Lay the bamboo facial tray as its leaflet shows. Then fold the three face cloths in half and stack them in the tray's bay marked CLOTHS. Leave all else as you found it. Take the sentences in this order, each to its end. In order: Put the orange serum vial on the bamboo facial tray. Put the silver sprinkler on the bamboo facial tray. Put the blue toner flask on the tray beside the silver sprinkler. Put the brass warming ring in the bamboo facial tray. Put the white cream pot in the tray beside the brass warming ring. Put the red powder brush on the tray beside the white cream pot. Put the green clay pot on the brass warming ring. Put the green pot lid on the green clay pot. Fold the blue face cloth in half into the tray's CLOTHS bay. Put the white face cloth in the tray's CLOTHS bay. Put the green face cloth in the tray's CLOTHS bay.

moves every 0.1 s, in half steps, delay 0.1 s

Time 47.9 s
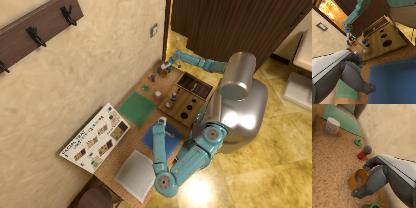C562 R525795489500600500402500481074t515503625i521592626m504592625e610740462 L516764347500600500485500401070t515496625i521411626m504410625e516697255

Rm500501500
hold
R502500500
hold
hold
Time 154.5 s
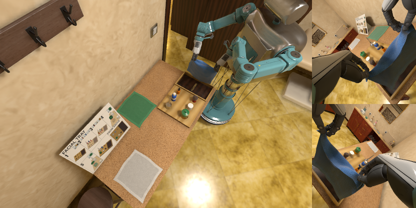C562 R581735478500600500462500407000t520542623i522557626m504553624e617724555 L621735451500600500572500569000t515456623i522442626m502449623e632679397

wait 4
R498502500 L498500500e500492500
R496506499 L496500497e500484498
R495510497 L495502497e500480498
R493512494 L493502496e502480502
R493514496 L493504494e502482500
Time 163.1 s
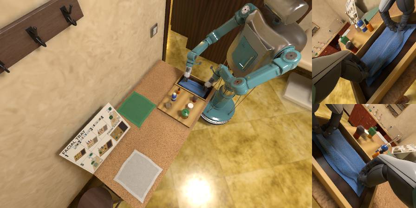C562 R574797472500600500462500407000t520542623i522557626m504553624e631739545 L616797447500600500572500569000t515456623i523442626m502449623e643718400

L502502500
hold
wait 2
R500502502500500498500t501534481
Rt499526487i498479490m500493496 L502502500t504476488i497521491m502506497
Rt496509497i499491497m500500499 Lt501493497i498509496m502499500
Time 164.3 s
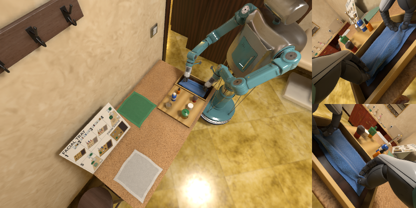C562 R575798473500600500462500407012t515533624i521560625m504561625e631739546 L617798447500600500572500569011t515467625i521440625m504441625e643718400

R504502503t500497500i500505500m500502500 L502502502t500505500i499497500m500493501
R501502504t501497500i499507500m500504500 Lt500503500i499493500m500490501
R502500502i499506500 L502502500t500499499
R502500502t501498500i499506500m500503500 L502502502t500501500i500493500m500492501
Rt501497500i500505500m500503500 Li500494500m500493500
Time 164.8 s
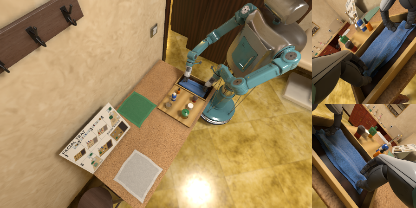C562 R576798473500600500462500407022t515529624i521568625m504565625e631740547 L617798448500600500572500569024t515472625i520433625m504432625e643718401

Ri500501500 Lt500502500m500495500
R502502500i501498500 Li500498500
Lm500499501
R500500500t500501500i500501500 Li500501500m500500501
Rt500506499i500499500m500499500 Lm500501501
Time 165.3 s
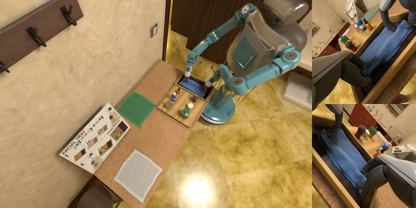C562 R576798474500600500462500407026t515527624i521569625m504567625e632740547 L617798448500600500572500569030t515474624i521429625m504428625e643718401

Rt501511498i500496499m500497499 Li500502501m500502501
Rt501511497i500494499 Lm500502501
Rt500507498i500496499m500497499 Li500502501m500502501
Rt500501500i500499500m500499500 Li500502500m500502500
Rt499497501i500501500 Lm500503500
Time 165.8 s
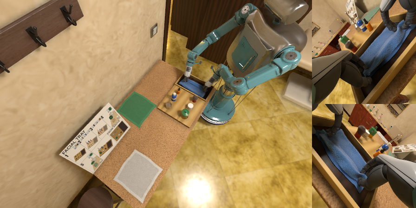C562 R576798474500600500462500407013t516536622i521565624m504564624e632740547 L617798448500600500572500569027t515474624i521432626m504431626e643718401

Rt499495502i500502501m500501501 Li500502499
R500498500i500502501m500500501 L500498500
R500494502t500497501i500502501 L500494500m500502500
R500488502500500502500 L500490500
R500484500 L500484500
R502480500 L498480500
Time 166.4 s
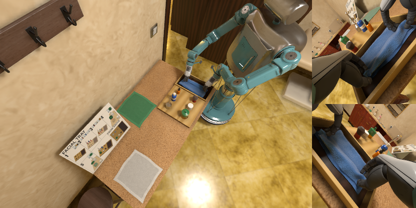C562 R576795474500600500462500407018t515532624i521567625m504564625e632740548 L617796448500600500572500569025t515474624i521434625m504434626e643717400

R500476500t500494500m500503500 L496476497i500499500
R500472502 L498472498m500499499e491480492
R500474502 L498474498
Lm500499500
hold
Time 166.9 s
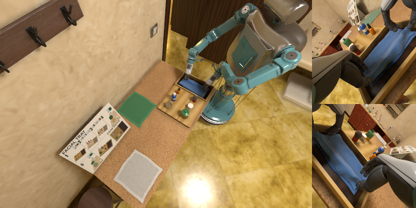C562 R576790474500600500462500407025t515527624i521567625m504567625e631739550 L617790448500600500572500569026t515474624i521433625m504433625e641714399

R500500500 L500500500
Rt500500501
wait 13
Ri500499500 L498500500t500499500m500501500
R500500498t500502500i500498500m500498500 Lt501496499i500501500m500502499
R499500496t500506499m500499500 L496500499t501489498i500506499m500504499
R499502496t500503500i500498500m500498500 L494502499t500497500i500504500m500503500
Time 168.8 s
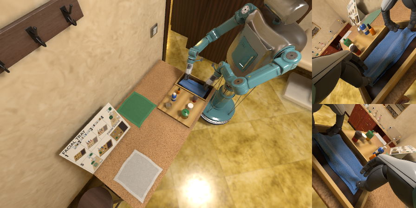C562 R576790474500600500462500407023t515528625i521566625m504566625e631739550 L616790447500600500572500569021t515470624i521434625m504435625e641714398

R499502494t500506499i500497500 L492502498t500494498i500504499m500502499
R499502494t501513496i500491497m500495498 L492502500t500503501i500499501m500501501
R498502491t500502500i500496500m500496500 L490502500t500501500i500499500m500501500
R498502491t501506498i500495499m500498499 L488502498t501493498i500505498m500503499
R500502490t499495502i500503501m500501501 L488502498t500501501i500501500m500502500
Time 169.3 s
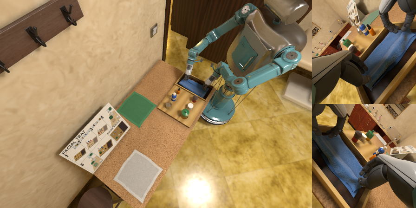C562 R575790472500600500462500407009t516536623i521560625m504562625e630739548 L614790447500600500572500569014t515467623i521437625m504437625e641714399

R500502490t500500502i500497501m500496501 L488502498t500499501i500502501m500504500
R498504491t499499502i500498501m500497501 L488502500t499501502m500503501
R497506493t500503500m500496500 L490504500t500498501i500503501m500504501
R501508496t500504499i500498499 L494508501t500496500i500505500m500504500
R502510498t501511497i500494498m500496499 L498512500t500492498i500506498m500503499
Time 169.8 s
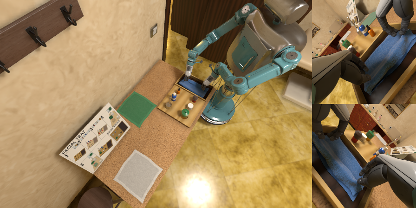C562 R575791470500600500462500407005t515537624i521557625m504559625e630739546 L611791447500600500572500569008t515465625i521441626m504442626e641714399

R504514503t500501500i500499500m500499500 L502514502t501482493i499512495m500506497
R503514505t501506498i500496499m500498499 L505514505t500498499i500502499m500501499
R503514507t499496501i500501501m500499500 L505514507t501494498i500505499m500503499
R505514507 L505512507t500502501i500500501m500499501
R507512507 L505512507t501499500i500502500m500500501
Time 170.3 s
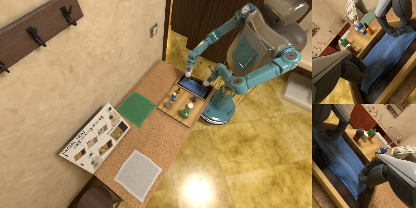C562 R576795471500600500462500407000t515541623i521555625m504556625e631739546 L612795448500600500572500569000t515457622i521447624m504446624e642716400

R506512509m500500501 L507512507t501491496i499507497m500503499
R506508509 L506510509t500504502i500498501m500498501
R506504511 L508504512t500505502
R508502512t500499500 L508500512e496498511
R507500514 L507500514
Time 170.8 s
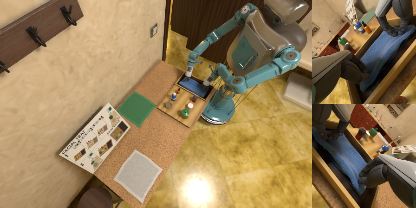C562 R578797474500600500462500407002t515538624i521555625m504556626e633740549 L614797451500600500572500569001t515461624i521445625m504445625e642718404

R510498512 L507500514
R510500512 L510498512
R507498514 L510498512
R506496511 L508496512
R505494507 L504492509
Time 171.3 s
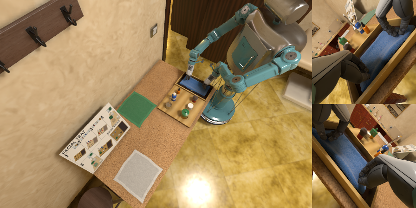C562 R580796477500600500462500407003t515538624i521555625m504556626e635741553 L616796454500600500572500569002t515462624i521444625m504444625e642719406

R503490505 L503490505
R503486505 L502488502
R502484502 L502486500
R502484502 L502484500
R500484500 L502484502
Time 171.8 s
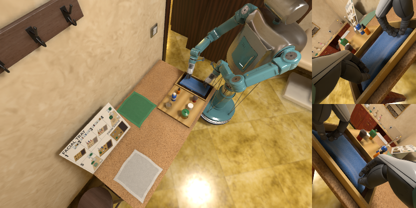C562 R581793478500600500462500407003t515538624i521555625m504556626e635740555 L617793455500600500572500569002t515462624i521444625m504444625e641718406

R500486502 L500486502
R500488502 L500488502
R502490500 L502490500
R502492500 L502492500
L500494500
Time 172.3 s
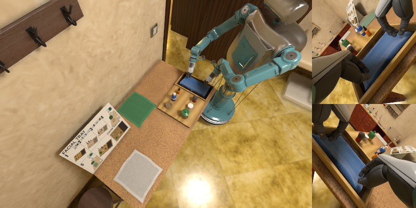C562 R581790478500600500462500407003t515538624i521555625m504556626e635740556 L617790455500600500572500569002t515462624i521444625m504444625e641717405

R500496502 L500496500
hold
hold
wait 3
R498500498 L498500500
R497500495500500498500 L496500497
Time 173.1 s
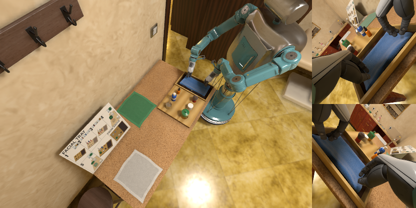C562 R581789478500600500462500407003t515538624i521555625m504556626e634740556 L617789455500600500572500569002t515462624i521444625m504444625e641716405

R495502493 L495500493
R496502491 L494502491
R494502489 L492502488
R493502486 L491502486e496490491
R491502486 L489502483
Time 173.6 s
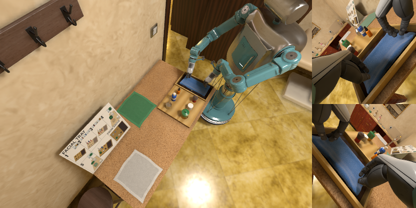C562 R580790476501600500462500407003t515538624i521555625m504556626e633739553 L615790453500600500572500569002t515462624i521444625m504444625e640715403

R489502485 L487502483
R489502483 L488502481
R490504482 L487504483
R491510486 L489508485
R494514491 L492514488
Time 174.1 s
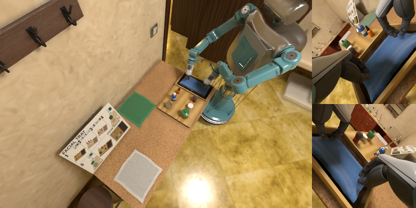C562 R577791472501600500462500407003t515538624i521555625m504556626e631739548 L612791448500600500572500569002t515462624i521444625m504444625e641714400

R495518493 L495518493
R495520493 L497520493
R495518493 L497520493
R495516493 L495518493
R492512490 L492512490
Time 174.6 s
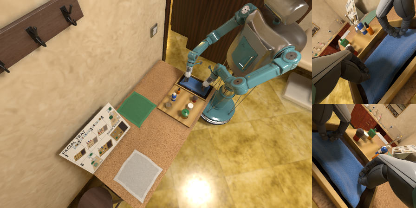C562 R575796470501600500462500407003t515538624i521555625m504556626e630739545 L611796446500600500572500569002t515462624i521444625m504444625e642716400

R489506485 L489506483
R490502482 L490502482
R490502482 L488500481
R488500481 L487500483
R488500481 L487500483e498488489
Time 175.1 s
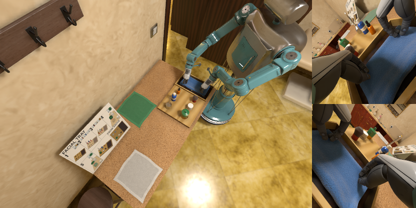C562 R572797465501600500462500407003t515538624i521555625m504556626e628738539 L607797442500600500572500569002t515462624i521444625m504444625e643715397

R488500481 L488500481
R488498481 L488500481
R487500483 L488500481
R487500483 L487498483
R491496486 L489496485
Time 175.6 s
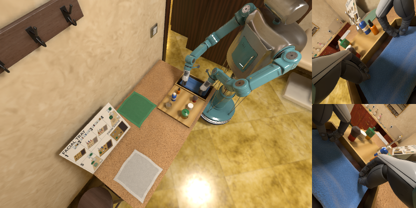C562 R569797460501600500462500407003t515538624i521555625m504556626e626735533 L604797437500600500572500569002t515462624i521444625m504444625e643713394

R492492488 L492492488
R495486495 L497486493
R498482500 L500480498
R500478500 L500478500
R500478500 L500478502
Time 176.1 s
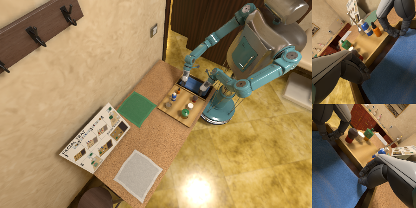C562 R568793459500600500462500407003t515538624i521555625m504556626e624734532 L603792435500600500572500569002t515462624i521444625m504444625e642711392

R502478502 L500478500
R502480502 L502480502e495484497
R505482505 L505482507
R508484510 L508484512
R509486514 L509486514
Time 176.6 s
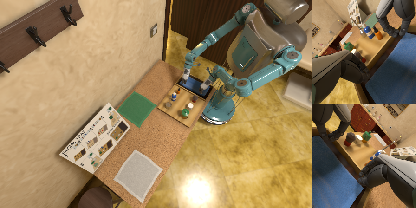C562 R569787460500600500462500407003t515538624i521555625m504556626e624734535 L604787436500600500572500569002t515462624i521444625m504444625e641708391

R509486514 L509488514
R507488514 L510488512
R508490512 L508490512
R506492509 L506492509
R505494507 L505494507
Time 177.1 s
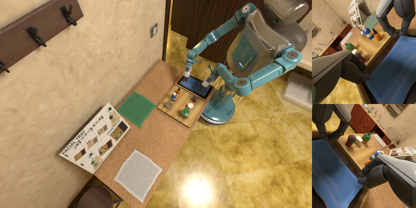C562 R571784463500600500462500407003t515538624i521555625m504556626e625735540 L606784440500600500572500569002t515462624i521444625m504444625e641708392

R503496505 L503494507
R504496503 L503496505
R502498502 L502498502
hold
hold
hold
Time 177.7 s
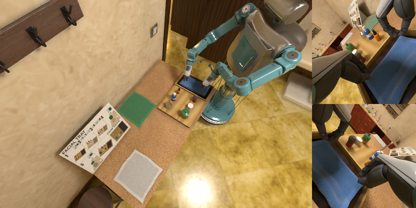C562 R572784464500600500462500407003t515538624i521555625m504556626e626736541 L607783441500600500572500569002t515462624i521444625m504444625e640707393

hold
R502500502502498500500i500501500m500501500 L502502502t500501500i500499500m500499500
R503502507502498502500t500498500i500503500m500502500 L505502505t500503500i500497500m500497500
R504502509 L509502508
R505504513t500497500i500503500m500502500 L510504510
R507506516t501496500i500503500m500503500 L512506513t500503500i500497500m500497500
R509506518 L515506515
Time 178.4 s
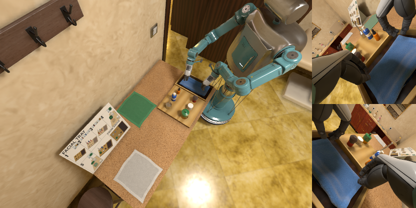C562 R573784467499600501463500407008t515535624i521559625m504558626e627736544 L609784443500600500572500569008t515465624i521441625m504441625e640709394

R510506522t500495500i500505500m500505500 L519506518t500505500i500495500m500495500
R511508527t500498500i500503500m500503500 L520508520t500503500i500498500m500498500e496508518
R513508527t500494500i500507500m500507500 L522510523t500507500i500494500m500494500e496508518
R511508527t500498500i500502500m500503500 L522508521t500502500i500498500m500498500
R511508525t500492500i500507500m500507500 L522508521t500507500i500493500m500493500
